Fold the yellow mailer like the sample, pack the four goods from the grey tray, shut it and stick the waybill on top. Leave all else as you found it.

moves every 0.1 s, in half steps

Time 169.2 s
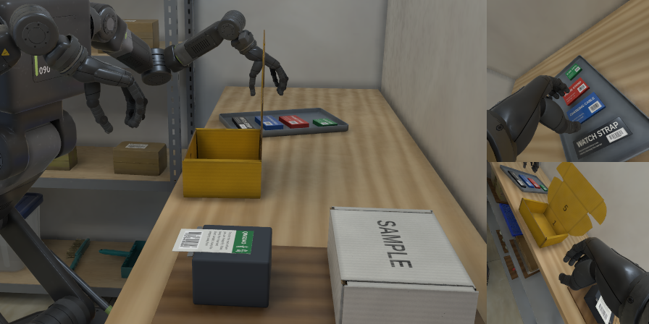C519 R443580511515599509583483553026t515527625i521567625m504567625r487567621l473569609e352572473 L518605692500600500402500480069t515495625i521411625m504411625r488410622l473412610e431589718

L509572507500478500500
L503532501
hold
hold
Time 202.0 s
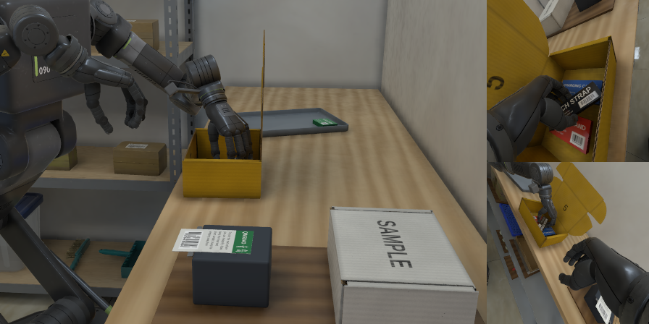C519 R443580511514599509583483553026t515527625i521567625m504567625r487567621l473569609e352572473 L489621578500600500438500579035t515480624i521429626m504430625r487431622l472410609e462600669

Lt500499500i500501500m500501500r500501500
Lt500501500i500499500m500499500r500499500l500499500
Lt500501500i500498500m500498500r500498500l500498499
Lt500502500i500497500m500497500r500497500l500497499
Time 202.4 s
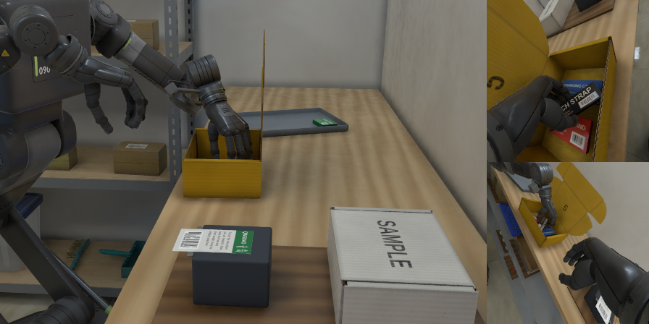C519 R443580511514599509583483553026t515527625i521567625m504567625r487567621l473569609e352572473 L489621578500600500438500579039t515482624i521428626m504428625r487430622l472410609e462600669

Lt500502500i500497500m500497500r500497500l500496499
Lt500507500i500492500m500491500r500489500l500493497
Lt500504500l500495498
Ll500497499
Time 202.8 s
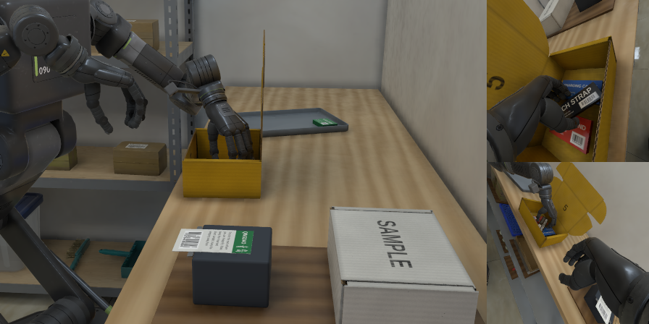C519 R443580511514599509583483553026t515527625i521567625m504567625r487567621l473569609e352572473 L489621578500600500438500579052t515487624i521420626m504420625r487420622l473405607e462600669

Ll499500500
L498478501l500502501
L498440501l500503501
L498426501l500503501
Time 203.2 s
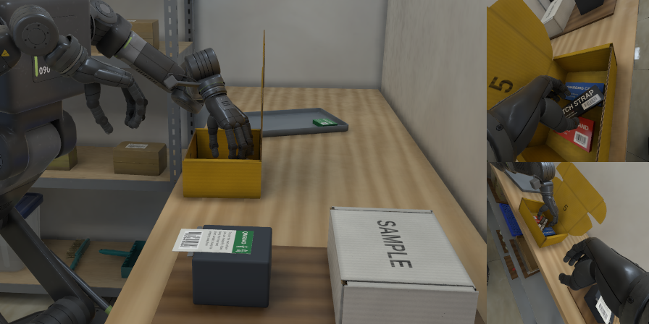C519 R443580511514599509583483553026t515527625i521567625m504567625r487567621l473569609e352572473 L489615578500600500438500579053t515487624i521419626m504419625r487418622l472407608e463599669

L499448503l500504501
Ll500504501
Ll500504501
Ll500504501
L498492505t500503500i500497500m500497500r500497500l500501500
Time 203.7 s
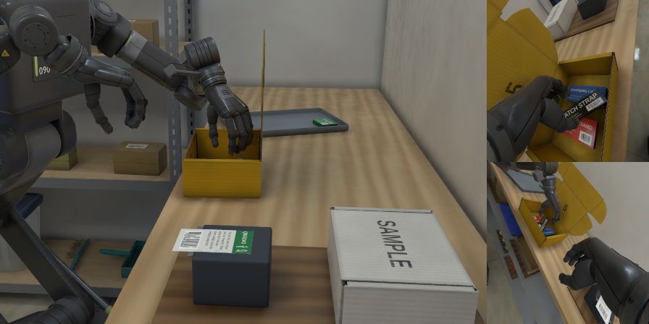C519 R443580511514599509583483553026t515527625i521567625m504567625r487567621l473569609e352572473 L489611578500600500438500579053t515487624i521419626m504419625r487418622l472413609e466597667

L488454519t500504500i500496500m500496500r500496500l500499500
L480418544500502500500l500499500
L485424586499506503500
L495460625502508506500i500499500
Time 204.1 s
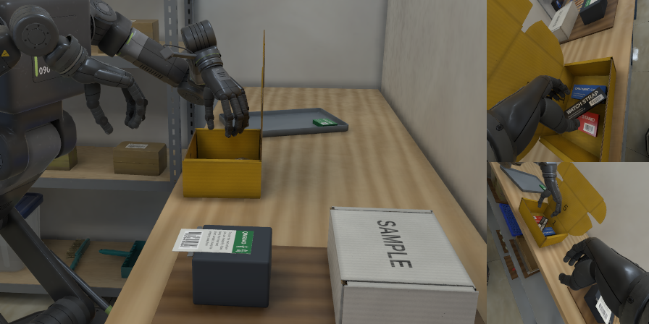C519 R443580510514599509583483553026t515527625i521567625m504567625r487567621l473569609e352572473 L487600584500600500439500579060t515491624i521416626m504415625r487415622l472412609e468593671

L503490652503508509500
L507496657502510510500
L507498657499510509500
L506498649498508507500
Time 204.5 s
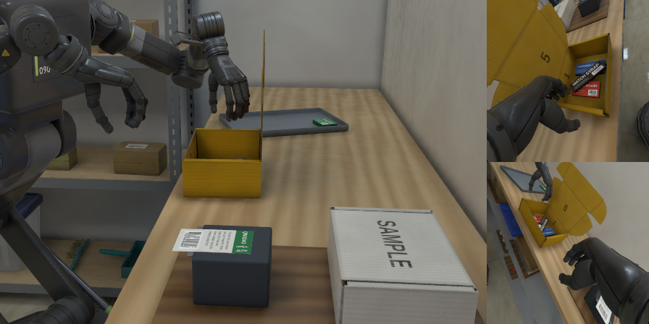C519 R443580511515599509583483553026t515527625i521567625m504567625r487567621l473569609e352572473 L487599613495600501444496583061t515491624i521415626m504415625r487415622l472412609e458586699

L507498623
L510496590499498498500
L512498568501496496500
L513500564501494496500
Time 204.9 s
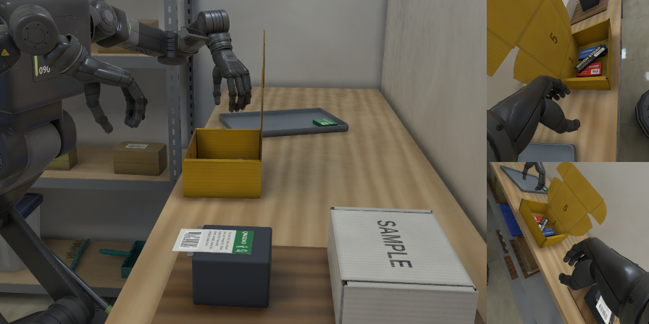C519 R443580511515599509583483553026t515527625i521567625m504567625r487567621l473569609e352572473 L489598633495600500445497583061t515491624i521415626m504415625r487415622l472412609e444573719

L528500571502486495500e453462541
L554500584502474495500e457510522
L580502596501458496500e465536509
L604504598501444496500
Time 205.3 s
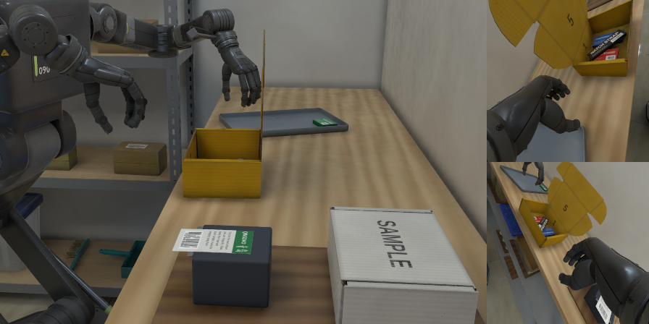C519 R443580511515599509583483553026t515527625i521567625m504567625r487567621l473569609e352573473 L498599648498600500433499574061t515491624i521415626m504415625r487415622l472412609e436571724

L616506590502438495500
L626504584503434497500
L628504583501434497500e539482484
L629502585501434497500e550512467
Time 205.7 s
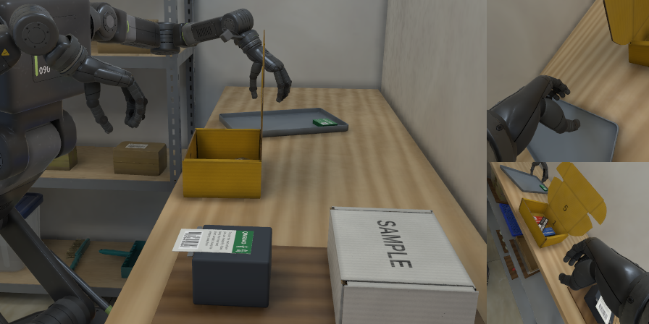C519 R443580511515599509583483553026t515527625i521567625m504567625r487567621l473569609e352572473 L520600665499600500409500541061t515491624i521415626m504415625r487415622l472412609e439568723

L626504584499434498500
L628504581502434499500
L628506581502434499500
L629506578502434499500
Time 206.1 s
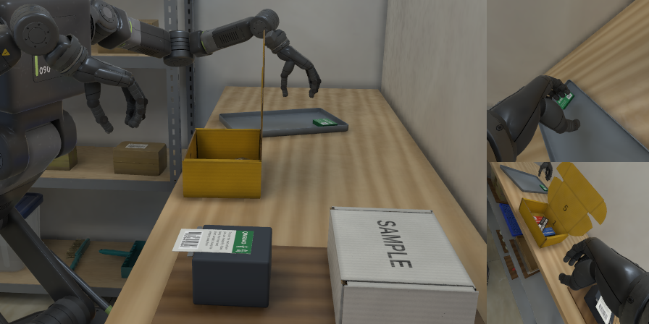C519 R443580511515599509583483553026t515527625i521567625m504567625r487567621l473569609e352572473 L544601681499600499400499500061t515491624i521415626m504415625r487415622l472412609e451575712

L616518573501440497500
L585550552503454497500
L552566532503472497500
L524550514504486499500
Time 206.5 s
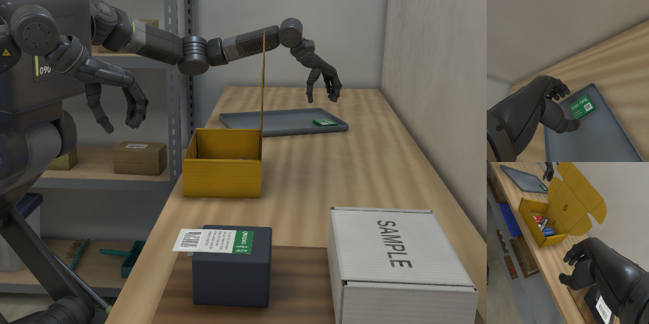C519 R444580511514599509583483553026t515527625i521567625m504567625r487567621l473569609e352572473 L561610692499600499405499469061t515491624i521415626m504415625r487415622l472412609e462578699

hold
hold
hold
hold
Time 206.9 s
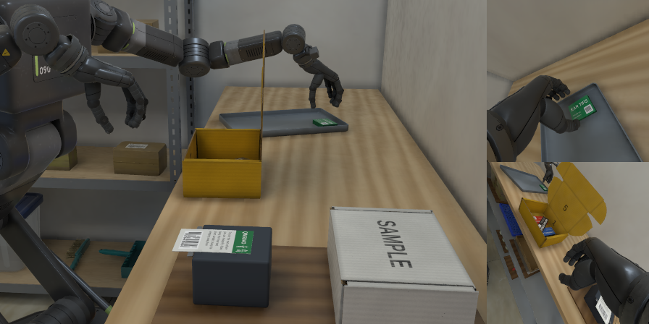C519 R443580511514599509583483553026t515527625i521567625m504567625r487567621l473569609e352572473 L562612693500600500406500467061t515491624i521415626m504415625r487415622l472412609e463579698

hold
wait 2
L499494496
hold
hold
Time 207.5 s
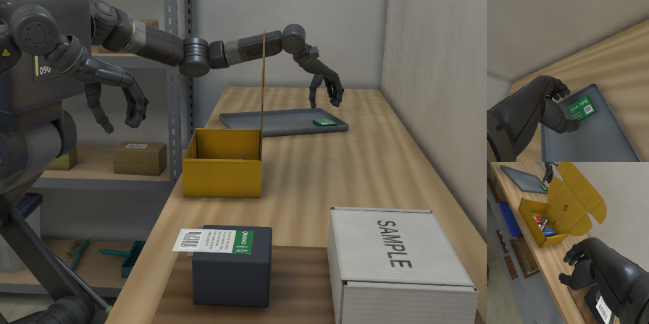C519 R443580511514599509583483553026t515527625i521567625m504567625r487567621l473569609e352572473 L562612692500600500406500467061t515491624i521415626m504415625r487415622l472412609e463579698

hold
L501528497t500498500i500501500m500502500r500502500l500501500
L503558497t500497500m500501500l500502500
L503574497t500492500i500504500m500502500l500502500
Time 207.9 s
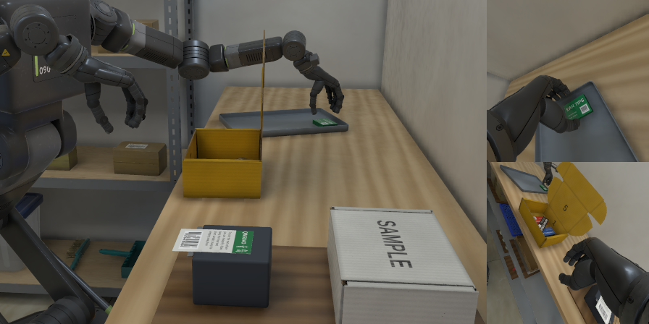C519 R443580511514599509583483553026t515527625i521567625m504567625r487567621l473569609e352572473 L563619692500600500406500467058t515489624i521416626m504416625r487416622l472414609e463580697

L500560500t500499500i500501500
L497536499i500501500
hold
hold
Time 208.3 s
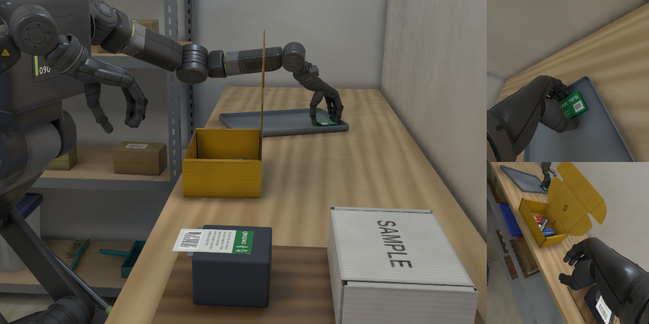C519 R443580511515599509583483553026t515527625i521567625m504567625r487567621l473569609e352572473 L563625692500600501406501467056t515488624i521417626m504417625r487416622l472415609e462583696

hold
L500500500
Lt500495500i500505500m500505500r500505500l500504500
hold
Li500505500m500505500r500505500l500504500
Lt500496500i500505500m500505500r500505500l500504500
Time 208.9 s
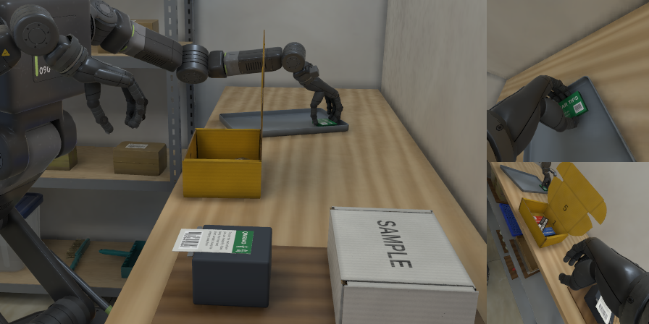C519 R443580511514599509583483553026t515527625i521567625m504567625r487567621l473569609e352572473 L563625692500600501406501467048t515485624i521422626m504422625r487421622l472419609e462583696

Lt500499500i500501500m501500500r500506500l500506500
Lt500494500i500502500
Lt500489498i500504499m500501499r500501500
Lt500487498i500505499r500502499
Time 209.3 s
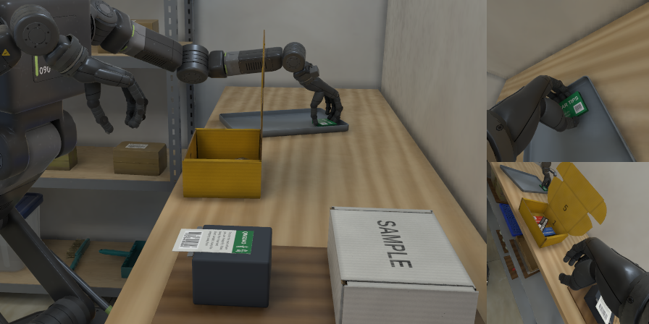C519 R443580511514599509583483553026t515527625i521567625m504567625r487567621l473569609e352572473 L563625692500600501406500467046t515484625i521423626m504422625r487424622l472425609e462583696

L498474501t500487498i500507499m500504500l500501500
L498430501m500504500l500502500
L486390492499510498500t500489498r501501500
L465380479499526498500
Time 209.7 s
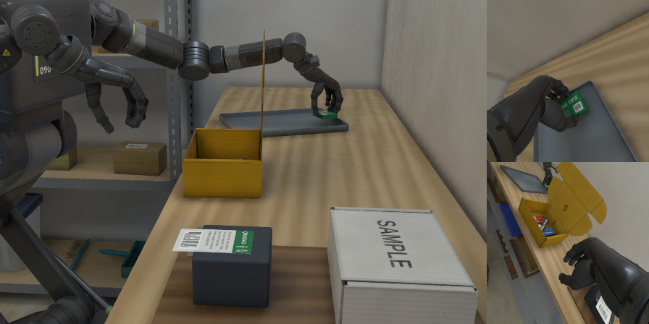C519 R444580511514599509583483553026t515527625i521567625m504567625r487567621l473569609e352572473 L563615691500600500405500468045t515483624i521423625m504423625r487425621l472426609e462580697

L435402462500548500500
L406438447501570502500e440476581
L386468433501584502500
L376484428499592503500
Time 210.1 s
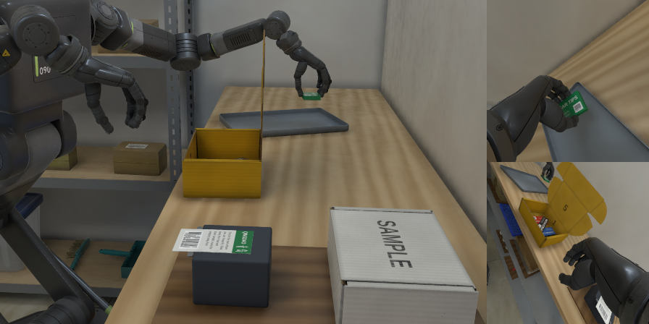C519 R443580511514599509583483553026t515527625i521567625m504567625r487567621l473569609e352573473 L548602683501600501400500507045t515483624i521423625m504422625r488425622l472427609e453575711

L374488425498594501500
L374490425498594501500
L376490424498592501500e452472539
L376490424499594503500
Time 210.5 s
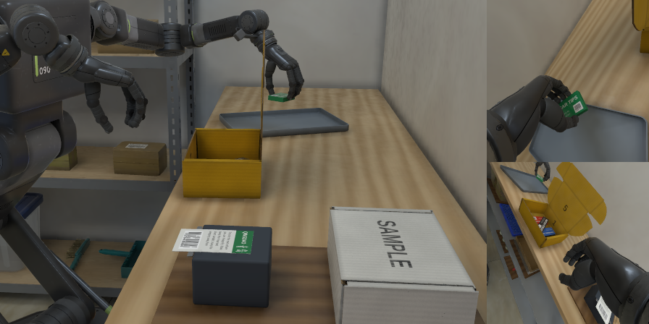C519 R443580511514599509583483553026t515527625i521567625m504567625r487567621l473569609e352573473 L524600669501600501422500562045t515483624i521423625m504422625r488425622l472427609e441568722

L377490426499594503500
L377490426499594503500
L379490419499590503500
L384490410498586501500
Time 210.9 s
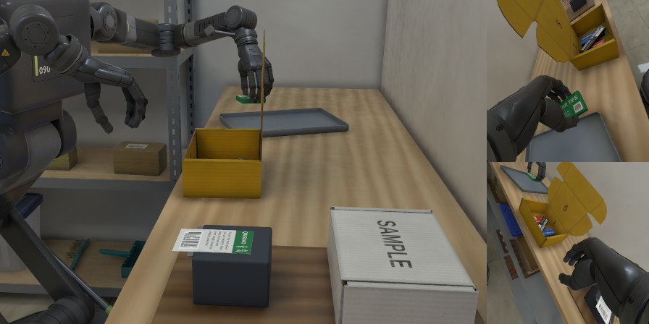C519 R443580511514599509583483553026t515527625i521567625m504567625r487567621l473569609e352572473 L502598654501600501470500595045t515483624i521423625m504422625r488425622l472427609e439569723

L399494392498568501500
L426496374499542503500
L456498356499512503500
L480500346498490501500e583574391
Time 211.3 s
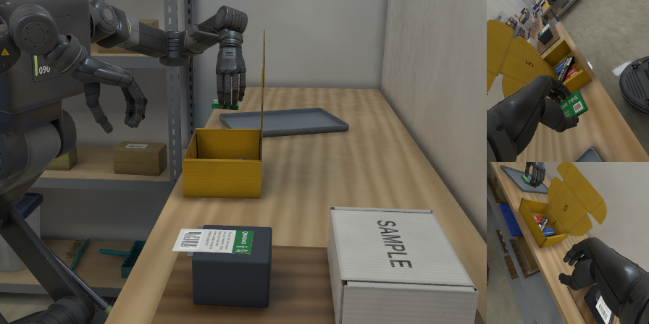C519 R443580511514599509583483553026t515527625i521567625m504567625r487567621l473569609e352572473 L487597632500600501501499600045t515483624i521423625m504422625r488425622l472427609e449576714

L492500345500478500500e579568379
L497500346500472500500
L497500348499472498500
L497502348497470499500
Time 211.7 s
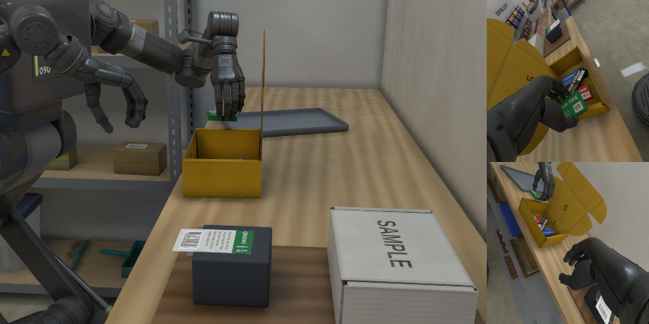C519 R443580511514599509583483553026t515527625i521567625m504567625r487567621l473569609e352572473 L486598603500600501485499599045t515483624i521423625m504422625r488425622l472427609e463587690

L501508357497472499500
L510520375498476501500
L513524412497482499500
L509516456
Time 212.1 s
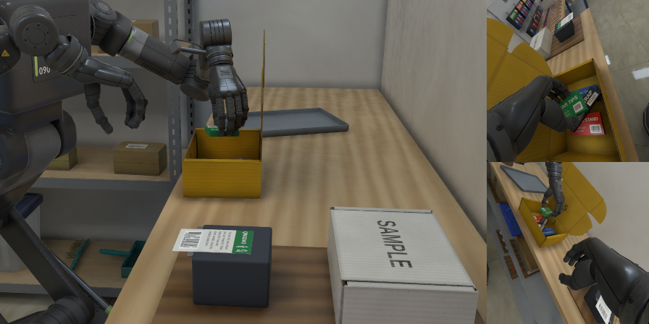C519 R443580510514599509583483553026t515527625i521567625m504567625r487567621l473569609e352572473 L487601579500600501470499596045t515483624i521423625m504422625r488425622l472427609e469591668

hold
L501500504
hold
hold
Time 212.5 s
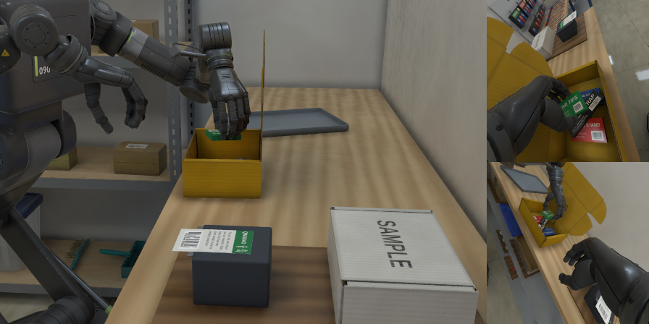C519 R443580511515599509583483553026t515527625i521567625m504567625r487567621l473569609e352572473 L488601577501600500469500595045t515483624i521423625m504422625r488425622l472427609e469591667

hold
hold
hold
L499498504
L500500506
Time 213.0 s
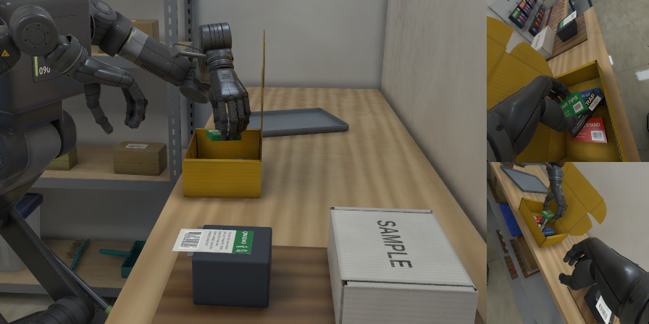C519 R443580511514599509583483553026t515527625i521567625m504567625r487567621l473569609e352573473 L488602577500600500469500595045t515483624i521423625m504422625r488425622l472427609e469592667

hold
Lt501489499m500505498r499501500
hold
hold
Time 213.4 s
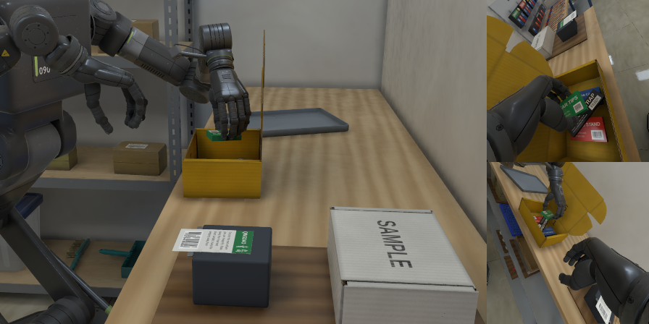C519 R443580511514599509583483553026t515527625i521567625m504567625r487567621l473569609e352573473 L488602578500600500469500595045t516483624i521423625m504423625r487425622l472427609e469592667

L503520501
L505544502
L505566502
L503568503
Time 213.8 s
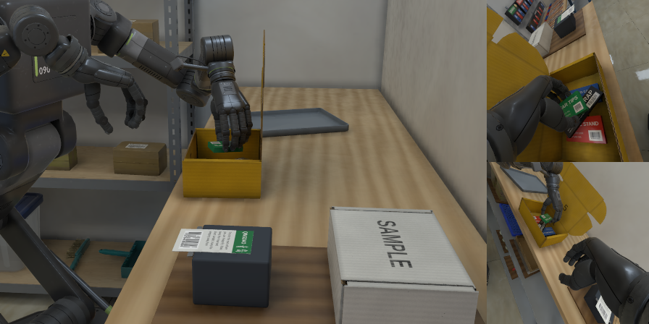C519 R443580511514599509583483553026t515527625i521567625m504567625r487567621l473569609e352573473 L489610578500600500469500595045t516483624i521423625m504423625r487425622l472427609e467594669

L501556502
L499540503500500500500
L498520501
hold
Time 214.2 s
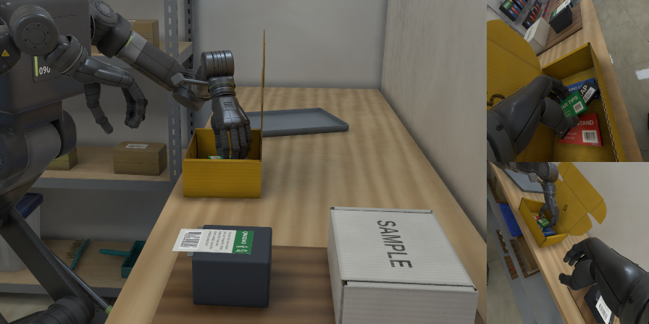C519 R443580511514599509583483553026t515527625i521567625m504567625r487567621l473569609e352573473 L489618578500600500469500595045t516483624i521423625m504423625r487425621l472427609e464598671

hold
L501498502
hold
Lt500494500i500503500m500502500
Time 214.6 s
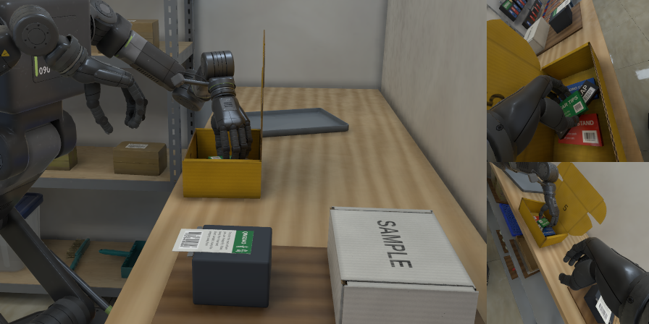C519 R443580511514599509583483553026t515527625i521567625m504567625r487567621l473569609e352573473 L489618578500600500469500595045t516483624i521423625m504423625r487425621l472427609e464598671

Lt499500500i500501500m500501500
Lt500501500i500499500m500499500r500499500l500499500
Lt500501500i500498500m500498500r500498500l500498500
Lt500501500i500497500m500497500r500497500l500497500
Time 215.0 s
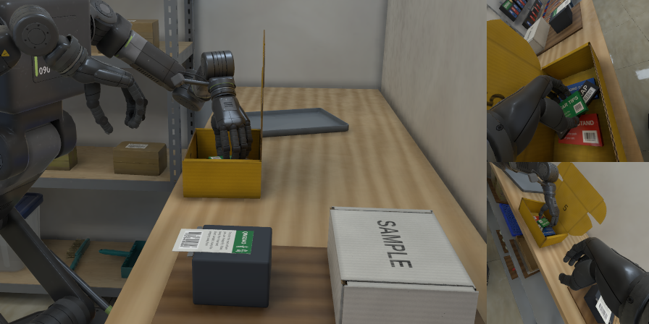C519 R443580511514599509583483553026t515527625i521567625m504567625r487567621l473569609e352573473 L489618578500600500469500595049t516485625i521421626m504421625r487424621l472425609e464598671

Lt500502500i500497500m500497500r500496500l500496500
Lt500507500i500494500m500493500r500490500l500490500
Lm500495500l500488500
Lt499504500
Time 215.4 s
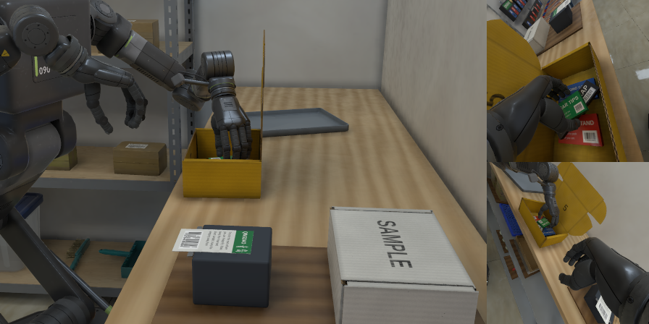C519 R443580511514599509583483553026t515527625i521567625m504567625r487567621l473569609e352573473 L489618578500600500469500595061t516491625i521415626m504415625r487415622l472413610e464598671

Lm500499500
L499478503
L498440501
L498426501
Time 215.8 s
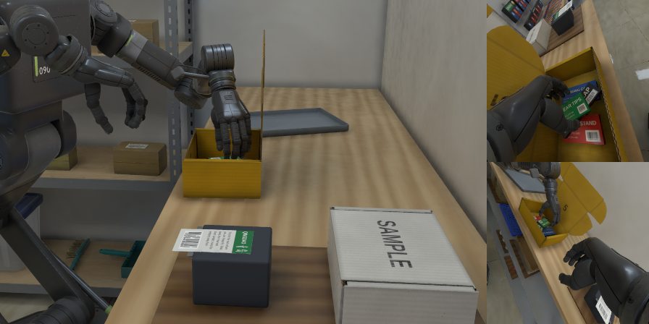C519 R443580511514599509583483553026t515527625i521567625m504567625r487567621l473569609e352573473 L489612577500600500469500595062t515492625i521415626m504415625r487414621l472412610e465596670

L498450501
hold
hold
hold
L489456521501500496500t500496500i500505500m500505500r501506500l501504500
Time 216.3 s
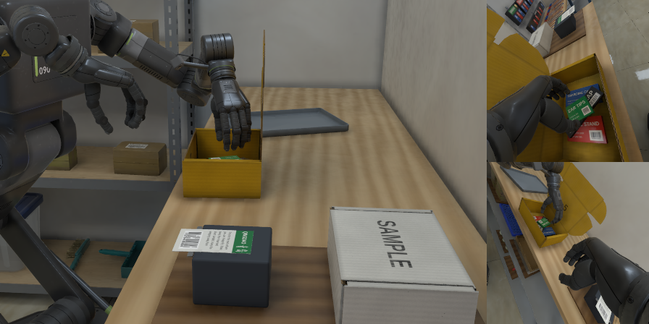C519 R443580511514599509583483553026t515527625i521567625m504567625r487567621l473569609e352573473 L489608577500600500469500595062t515492625i521415626m504415625r487414621l472412609e467594669

L479418548498498494500t500490500i500511500m500511500r501511500l501509500
L489414591492488507500t500489500i500511500m500512500r500512500l500510499
L504446626486476524500t500490500i500512500m500512500r500512500l500509499
L516470649481470535500t500490500i500506500m500505500r500505500l500510500
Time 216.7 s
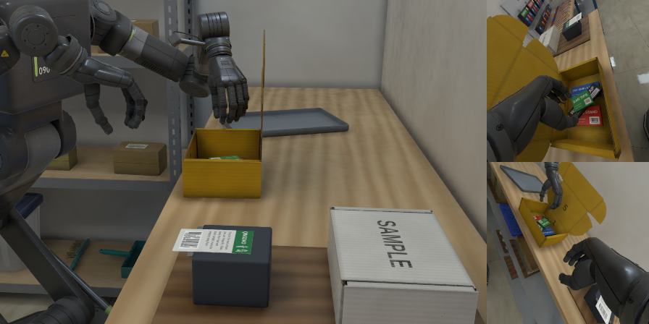C519 R443580510515598509583483553026t515527625i521567625m504567625r487567621l473569609e352573473 L487595591496600496462503593039t515481625i521427626m504427625r487427622l473423609e467589680

L520474654480468537500t500495500i500506500m500505500r500505500l500505500
L520476654480468539500t500496500m500503500r500503500l500505500e421476633
L520476653480468539500t500498499m500501500r500503500e415470623
L519478651480468539500t500493498i500505499m500502500e410468608
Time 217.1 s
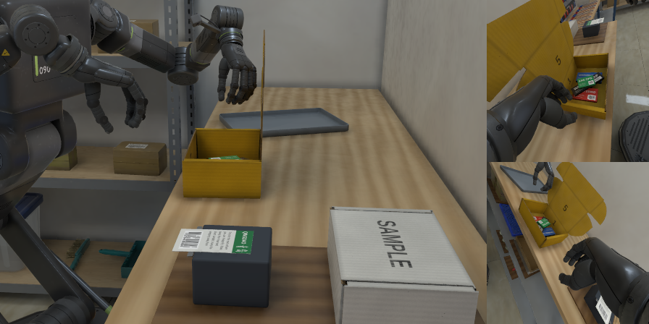C519 R443580511515599509583483553026t515527625i521567625m504567625r487567621l473569609e352572473 L490590619475595479443503582027t515475625i521433626m504432625r488432622l473430609e452585706

L518478642481470537500t500498500i500501500m500501500e415470589
L512484596487480524500
Li500498500
L500500506
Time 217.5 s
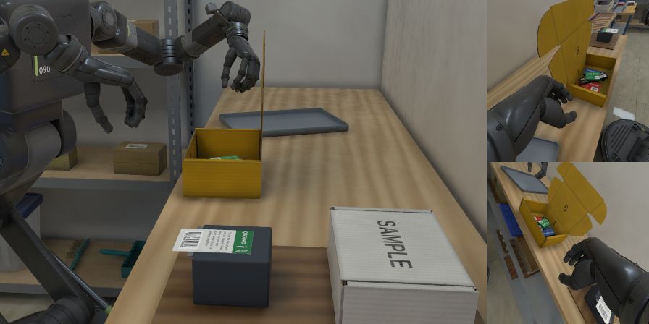C519 R443580511515599509583483553026t515527625i521567625m504567625r487567621l473569609e352573473 L492587638464587466432501573024t515473625i521434625m504433625r488432622l473431609e441582717

L501500497501500502500
hold
hold
L498500501 B500498504
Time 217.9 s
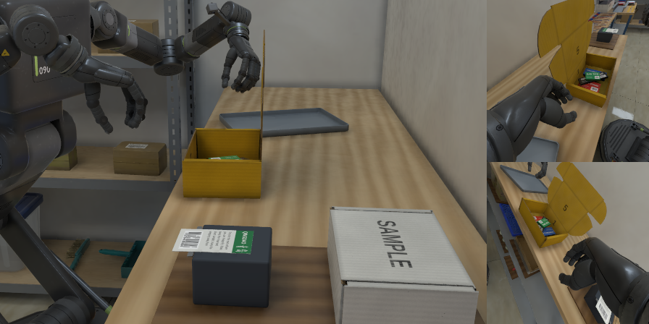C519 R443580511514599509583483553026t515527625i521567625m504567625r487567621l473569609e352572473 L492587638464587466432500573025t515473625i521433625m504433625r488432622l473431609e441582717

B499493516
B499485533
B498476549
B498470561
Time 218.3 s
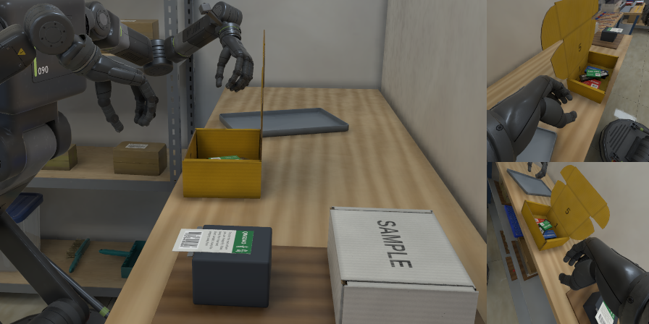C519 R449580513514599510579483560026t515527625i521567625m504567625r487567621l473569609e360572467 L486587644466586463426500567025t515473625i521433625m504433625r488432622l473431609e429582717

B498467568
B499466571
B499467568
B499472560
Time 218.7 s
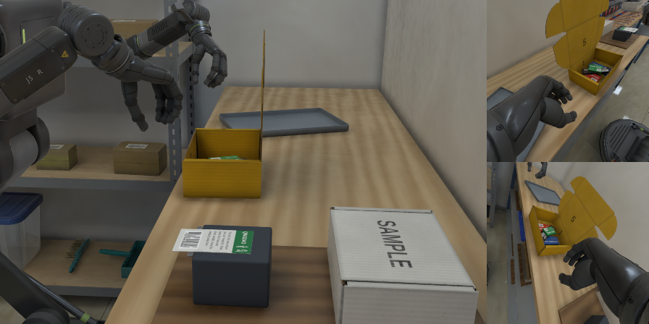C519 R459580517511599513565483574026t515527625i521567625m504567625r487567621l473569609e382573455 L470587652475587457414500551025t515473625i521433625m504433625r488432622l473431609e400582714

B499478547
B499485533
B499493515
hold
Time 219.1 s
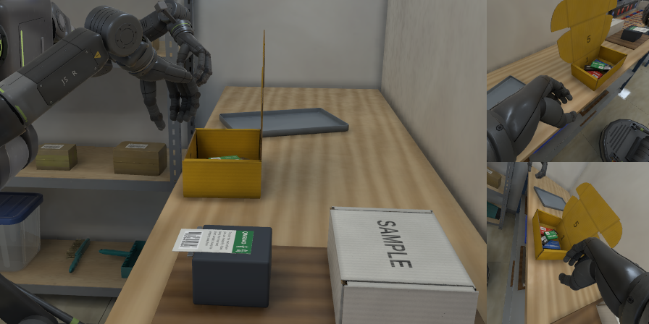C519 R465580519510598514557483580026t515527625i521567625m504567625r487567621l473569609e395573451 L462587655479587455409500542025t515473625i521433625m504433625r488432622l473431609e385582710

hold
hold
hold
hold
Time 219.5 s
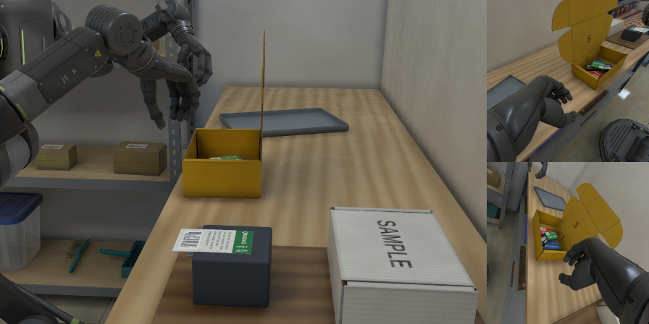C519 R465580520510599514557483580026t515527625i521567625m504567625r487567621l473569609e394572451 L462587656479587455409500542025t515473625i521433625m504433625r488432622l473431609e386582710

R524500489525518510500 L530494489481484501500
R549502482552536519500 L560492482462470501500
R566506478569550526500 L582492479450460503500
R568508477572552527500 L583492476450458503500
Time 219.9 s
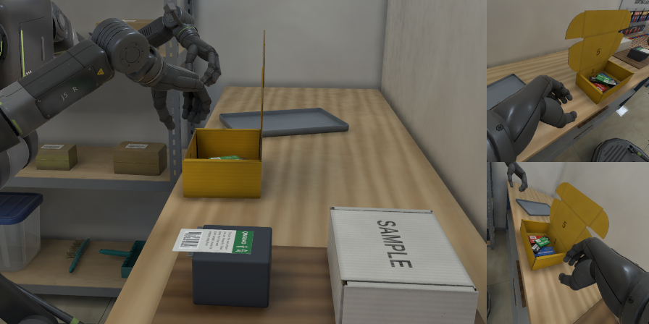C519 R472580519505593537573471562026t515527625i521567625m504567625r487567621l473569609e391576451 L471586653486576437404506528025t515473625i521433625m504433625r488432622l473431609e388588707

R564506477570552528500 L583492476450458503500
R562506477569552526500 L580494475449458501500
R561508480569552526500 L580494473449456501500
R560510482569552526500 L577494472449458501500
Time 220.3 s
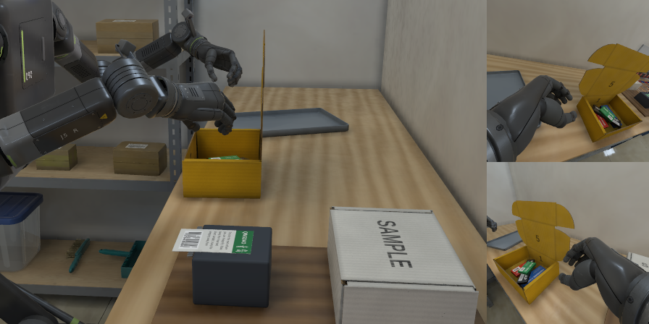C519 R484581516509568573593468518026t515527625i521567625m504567625r487567621l473569609e388583453 L488584647506551414400508498025t515473625i521433625m504433625r488432622l473431609e392598699

R560510482569552526500 L577494467452460503500
R560510484569550526500 L575494462456466501500
R564510496568548524500 L568494454464474500500
R568508511562542524500 L562496449473482501500
